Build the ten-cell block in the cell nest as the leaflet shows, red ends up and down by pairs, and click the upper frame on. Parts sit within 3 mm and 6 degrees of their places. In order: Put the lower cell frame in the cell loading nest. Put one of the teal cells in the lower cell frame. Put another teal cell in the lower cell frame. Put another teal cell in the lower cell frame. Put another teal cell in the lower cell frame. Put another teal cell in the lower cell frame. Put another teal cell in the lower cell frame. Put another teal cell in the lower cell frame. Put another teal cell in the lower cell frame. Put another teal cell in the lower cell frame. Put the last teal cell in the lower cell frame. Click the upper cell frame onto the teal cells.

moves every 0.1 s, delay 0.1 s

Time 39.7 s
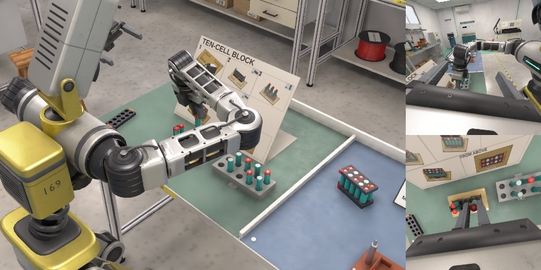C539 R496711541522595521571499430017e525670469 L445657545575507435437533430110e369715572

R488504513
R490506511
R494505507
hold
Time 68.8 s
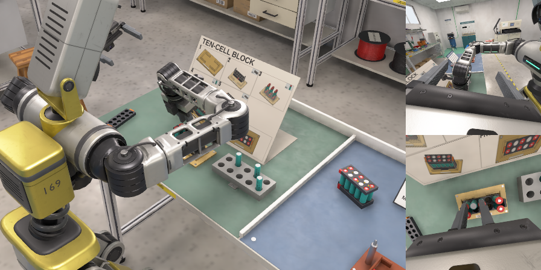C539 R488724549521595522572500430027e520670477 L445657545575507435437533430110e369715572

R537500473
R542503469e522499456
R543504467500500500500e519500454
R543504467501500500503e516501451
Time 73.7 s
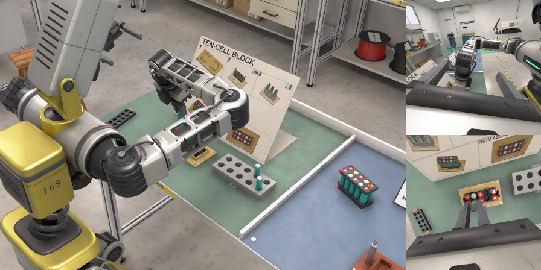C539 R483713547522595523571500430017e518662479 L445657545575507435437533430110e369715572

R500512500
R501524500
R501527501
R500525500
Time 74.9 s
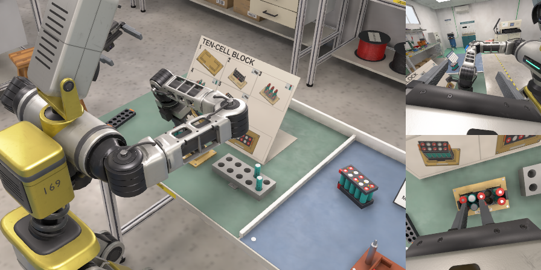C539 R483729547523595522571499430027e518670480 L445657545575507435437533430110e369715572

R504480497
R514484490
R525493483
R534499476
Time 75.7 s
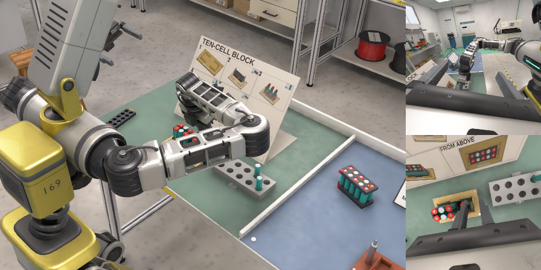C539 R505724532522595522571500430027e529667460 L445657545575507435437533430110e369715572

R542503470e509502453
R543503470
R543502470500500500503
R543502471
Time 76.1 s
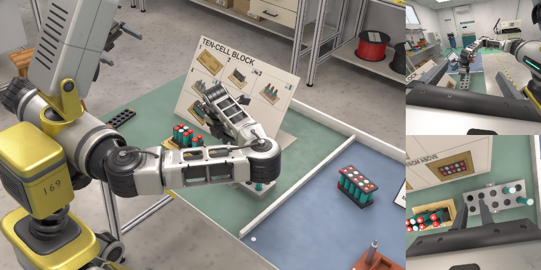C539 R524725519522595522572500430027e533669440 L445657545575507435437533430110e369716572

R541502471
R534502476
R526502483
R514501491
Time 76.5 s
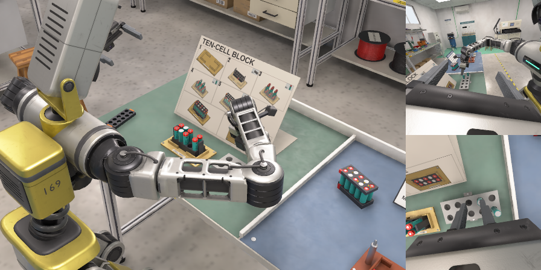C539 R540726507522595523572500430030e532671424 L445657545575507435437533430110e369715572

hold
hold
hold
R500506500
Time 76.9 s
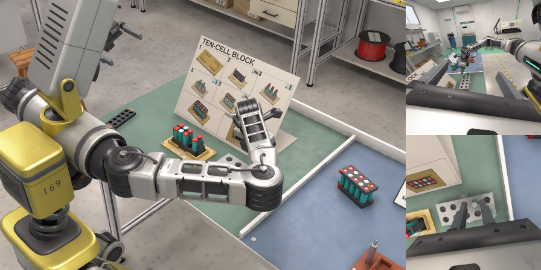C539 R542726506522595523572500430030e532672421 L445657545575507435437533430110e369715572

R500513500
R500516500
R500513500
R500507500
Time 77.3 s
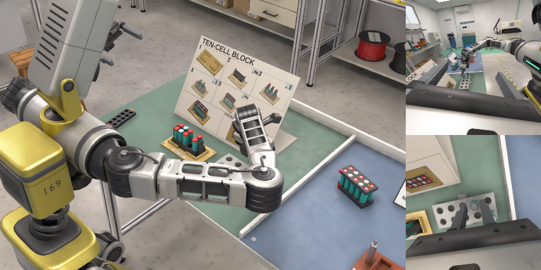C539 R542732506522595523571500430030e532673421 L445657545575507435437533430110e369715572

hold
hold
R500500500500500500470
hold
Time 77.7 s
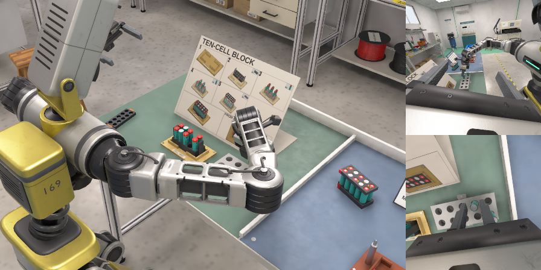C539 R542733506522595523571500430024e532674421 L445657545575507435437533430110e369715572

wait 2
R500498500
R500486500e500492499 Le500499500
R500471500e499486497
R499459500
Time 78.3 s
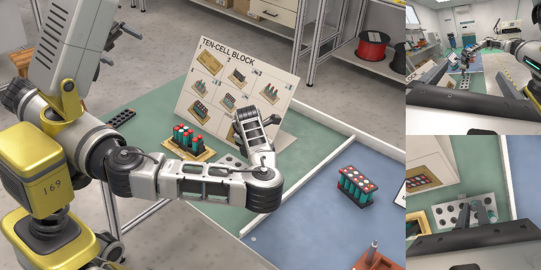C539 R542728506522595523571500430017e531671421 L445657545575507435437533430110e369716572

R497455502
R488464509
R478478518
R468489526
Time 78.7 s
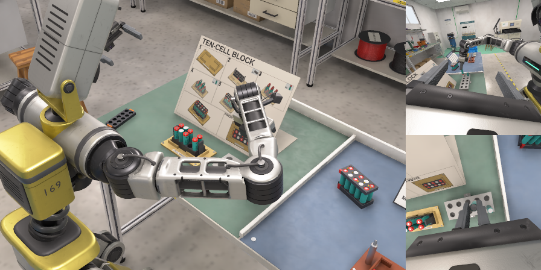C539 R540713507522595523571500430017e531666423 L445657545575507435437533430110e369716573

R461497531
R458501533
R457501534
R457501533
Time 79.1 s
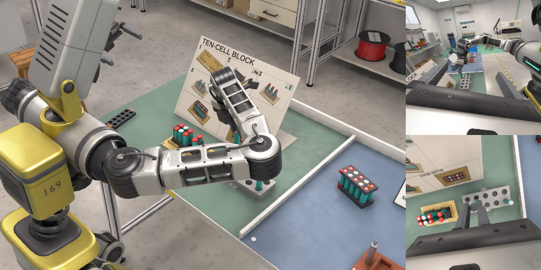C539 R524711520523595522571499430017e532663439 L445657545575507435437533430110e369716573

R458501532e491493545
R461501530e489493541
R466501527e487494537
R474502521
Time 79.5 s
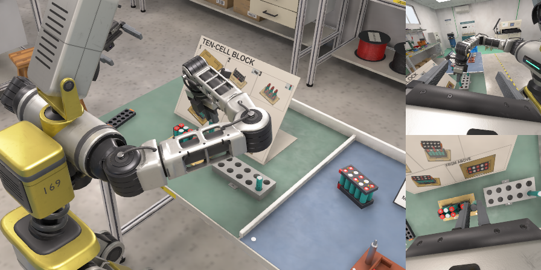C539 R506711534523595522571499430017e528660459 L445657545575507435437533430110e369715572

R481501515
R485504512
R487506510
R493505506
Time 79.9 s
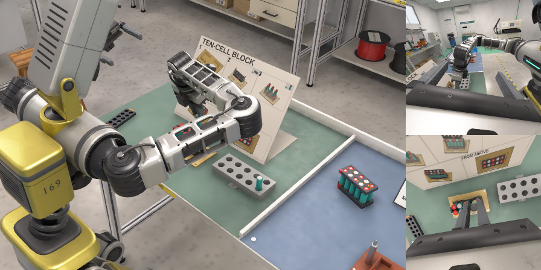C539 R496712542522595522571500430017e524660469 L445657545575507435437533430110e369715572

hold
hold
hold
R500512499500500501500
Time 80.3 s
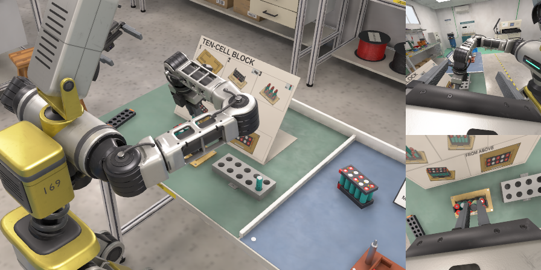C539 R494713543522595523571500430017e523661471 L445657545575507435437533430110e369715572

R500524499
R500528499
R500526500
R500522500
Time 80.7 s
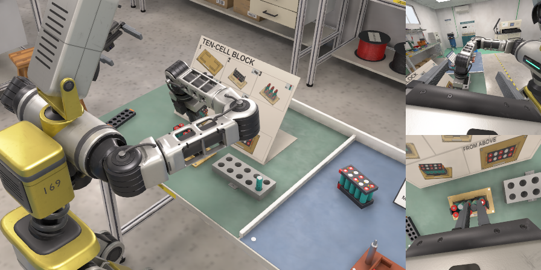C539 R494722543521595522571500430017e523665471 L445657545575507435437533430110e369715572

R500518500500500500510
R500510500
hold
R500500500
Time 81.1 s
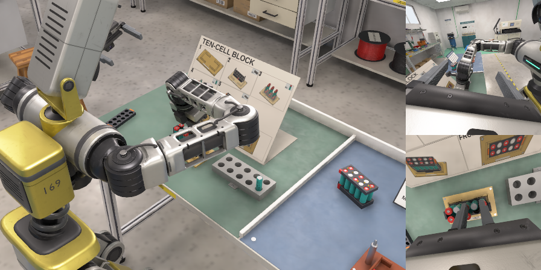C539 R494729543522595522571500430027e523669472 L445657545575507435437533430110e369715572

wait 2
R501489499
R503481497
R510484489
R519493479
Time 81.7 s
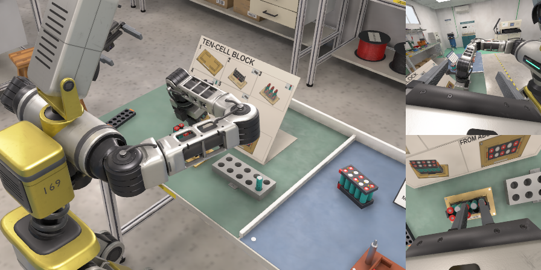C539 R495725542522595523571501430027e524667471 L445657545575507435437533430110e369715572

R528499471
R533502466e515499456
R535503463
R535502463
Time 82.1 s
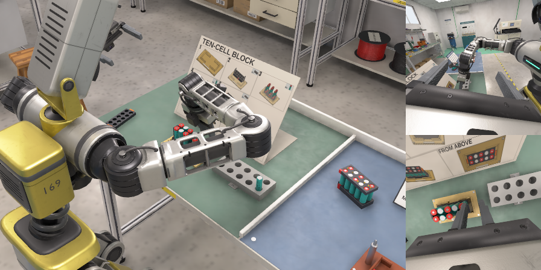C539 R506724531522595523571501430027e530666456 L445657545575507435437533430110e369715572

R535503463
R535503463499500500500
R535503463
R535503463499500500503
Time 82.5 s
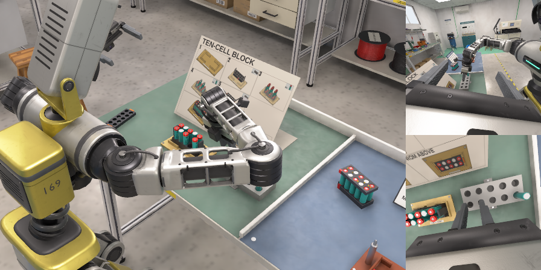C539 R522725514521595523571500430027e533668434 L445657545575507435437533430110e369715572

R535502463
R534502465e490500459
R528502471
R521501479
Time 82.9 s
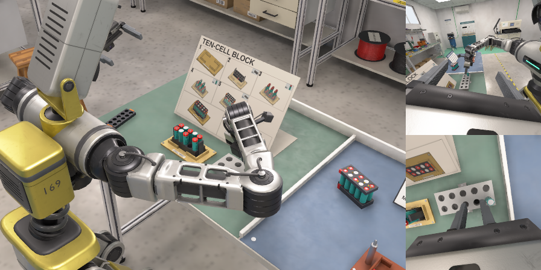C539 R537726498521595522572500430030e530670414 L445657545575507435437533430110e369716572

R511501489
R503501496
hold
R500500500
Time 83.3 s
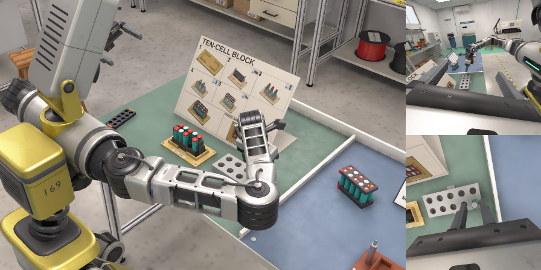C539 R542726492521595522572500430030e528671408 L445657545575507435437533430110e369716573

R500501500
R500506500
R500512500
R500515500
R500514500
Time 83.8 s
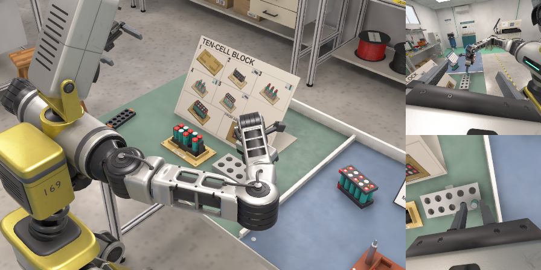C539 R542730492521595522571500430030e528672408 L445657545575507435437533430110e369716573

R499508500
hold
hold
R500500500500500500471
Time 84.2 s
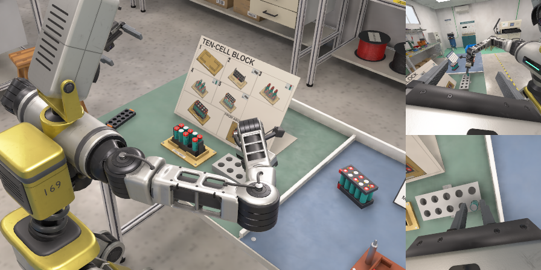C539 R542733492521595522571500430030e528673409 L445657545575507435437533430110e369716573

hold
hold
hold
R500498500
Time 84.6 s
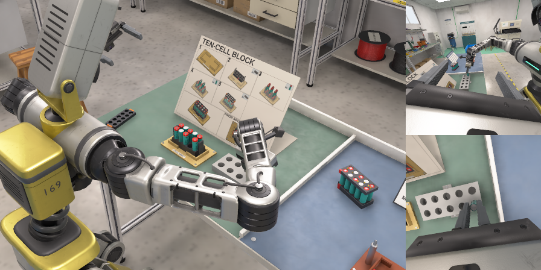C539 R542733492521595522571500430017e528673409 L445657545575507435437533430110e369716573

R500486500
R500472500
R500460500
R498456502
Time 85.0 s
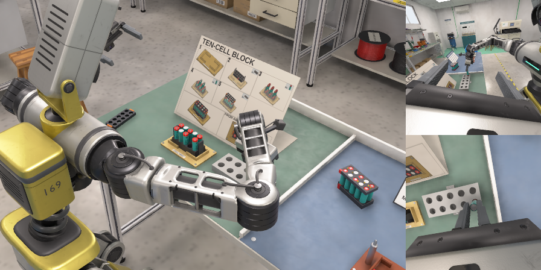C539 R542724492521595522572500430017e528671408 L445657545575507435437533430110e369716573

R490464509
R481476518
R472488526e507486528
R465497532
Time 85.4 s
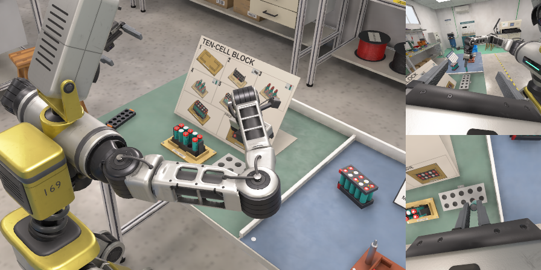C539 R536711498521595522571500430017e529667413 L445657545575507435437533430110e369716573

R461501535
R461501536
R461500536
R461501536e497489549
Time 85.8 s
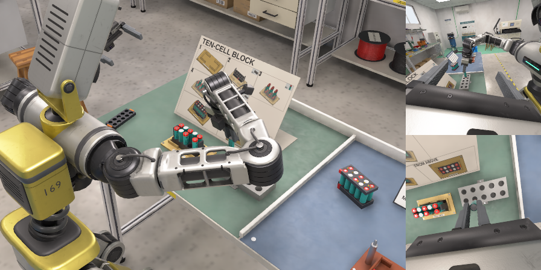C539 R520711513522595521571499430017e532662430 L445657545575507435437533430110e369716573

R461501535e493489549
R461500534e490491548
R465500531
R470501528
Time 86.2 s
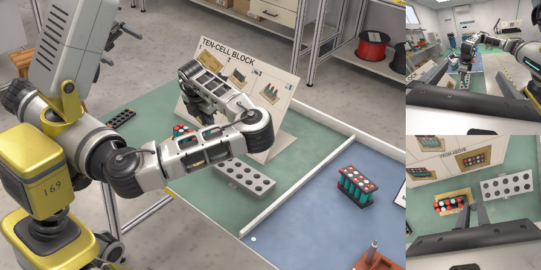C539 R501711530522595521571499430017e528657457 L445657545575507435437533430110e369716573

R477501522
R482502516
R486504512
R489506510
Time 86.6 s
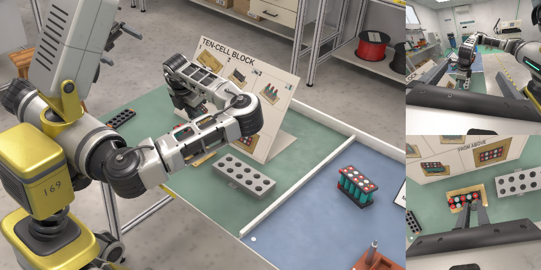C539 R493712537522595522571500430017e524657466 L445657545575507435437533430110e369716573

R494504506
R498501502
R500500500
hold
R500502500
